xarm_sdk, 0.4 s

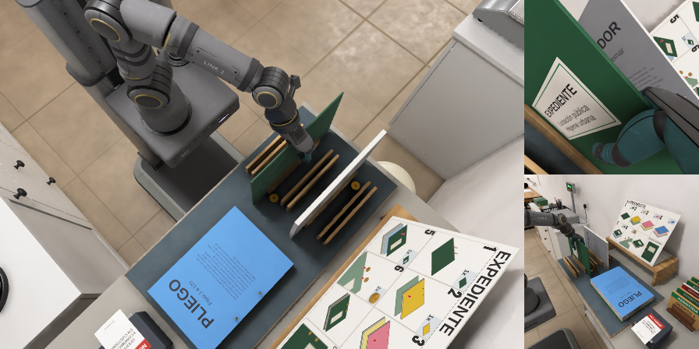R 435 131 997, -14 0 -99, 99 -1 -14, 22, tips 12 22 104, 20 56 106, 6 57 105. Base. Camera 605 -162 1833, -21 21 -95, 72 69 0
arm.set_servo_cartesian([435.4, 131.1, 997.1, -172.0, 0.2, 89.4])
arm.set_gripper_position(230)
arm.move_thumb(12.4, 22.0, 104.3)
arm.move_index(19.7, 56.2, 105.7)
arm.move_middle(5.7, 56.7, 105.1)
base.move(0.0, 0.0, 0.0)

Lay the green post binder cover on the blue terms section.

arm.set_servo_cartesian([435.0, 131.0, 995.4, -171.9, 0.2, 89.4])
arm.set_gripper_position(133)
arm.move_thumb(12.5, 21.8, 104.3)
arm.move_index(19.8, 45.4, 104.8)
arm.move_middle(5.8, 47.8, 105.2)
base.move(-0.1, 0.2, 0.0)
